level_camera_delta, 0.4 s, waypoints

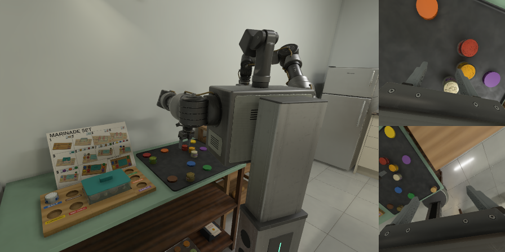R 377 223 1310, 0 100 0, 95 0 31, 110. L -22 538 1247, -15 98 16, 74 0 67, 66. Base. Camera 1402, 1 30 95, 100 -3 0

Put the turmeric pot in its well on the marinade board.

R500500500 L558502553500510500500 B500500500
